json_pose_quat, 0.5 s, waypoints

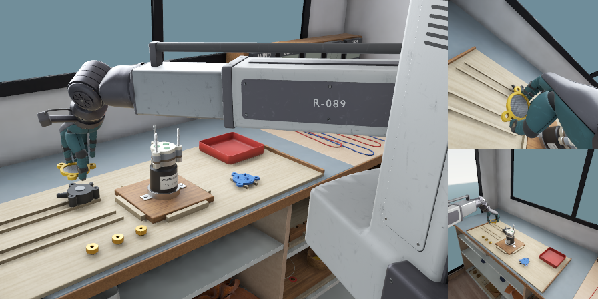R 536 525 157, 1 -2 -100, 97 25 0, 52, tips 15 13 123, 21 82 123, 4 78 124, -12 72 120, -28 75 108. Base. Camera -399 533 572, 87 -31 -38, -32 -95 3
{"arm": {"position": [0.536, 0.525, 0.157], "rotation": [0.008, 0.614, 0.789, -0.004], "gripper": 0.052, "thumb": [0.015, 0.013, 0.123], "index": [0.021, 0.082, 0.123], "middle": [0.004, 0.078, 0.124], "ring": [-0.012, 0.072, 0.120], "little": [-0.028, 0.075, 0.108]}, "base": [0.000, 0.000, 0.000]}

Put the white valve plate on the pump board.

{"arm": {"position": [0.517, 0.570, 0.055], "rotation": [0.004, 0.535, 0.845, -0.003], "gripper": 0.036, "thumb": [0.016, 0.031, 0.119], "index": [0.021, 0.070, 0.123], "middle": [0.004, 0.070, 0.122]}}
